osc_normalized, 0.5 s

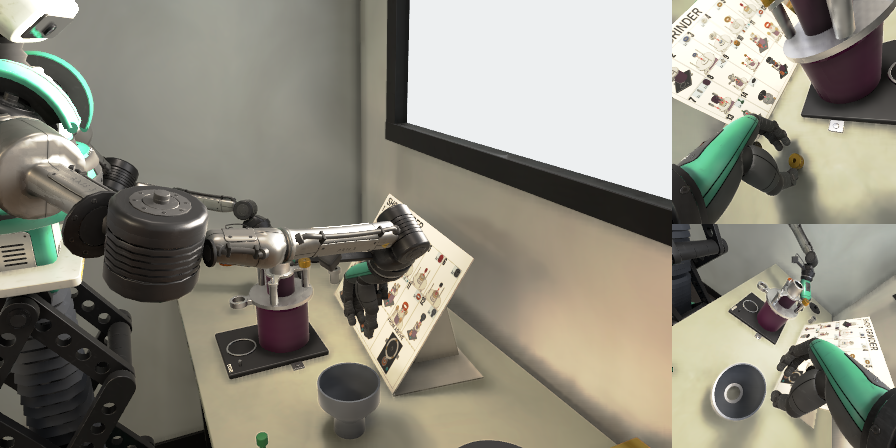R 483 -289 195, 0 0 -100, 1 100 0, 30, tips 14 24 124, 24 69 125, 6 69 126, -10 40 66, -22 39 59. L 477 175 43, 0 -1 -100, -71 71 -1, 36, tips 15 -21 124, 23 -72 125, 6 -72 125, -10 -40 66, -21 -39 60. Base. Camera 172 -972 651, 34 87 -35, 93 -37 -2

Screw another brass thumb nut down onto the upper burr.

[0.000, 0.000, 0.000, 0.000, 0.000, 0.000, 0.37, 0.000, 0.000, 0.000, 0.000, 0.000, 0.000, 0.000, 0.000, 0.000, 0.000, 0.000, 0.000, 0.000, 0.000, 0.000, 0.004, 0.002, -0.150, 0.000, 0.000, 0.000, 0.24, 0.000, 0.000, 0.000, 0.000, 0.000, 0.000, 0.000, 0.000, 0.000, 0.000, 0.000, 0.000, 0.000, 0.000, 0.000, 0.000, 0.000, 0.000]
